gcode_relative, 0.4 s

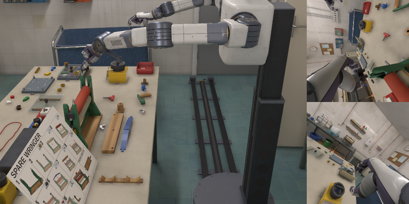R 573 -440 333, 49 -4 -87, 86 -8 50, 52, tips 15 13 124, 24 80 125, 7 80 125, -10 40 66, -22 39 59. L 768 21 285, 70 1 -72, -1 100 0, 23, tips 15 -27 124, 24 -65 126, 6 -65 125, -10 -42 56, -22 -41 51. Base. Camera 348 1574 882, 6 -89 -45, -100 -5 -2

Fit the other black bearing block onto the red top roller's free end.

T2 G91 G1 X0.1 Y0.4 Z-31.2 A0.3 B0.4 C-0.3 S8.0
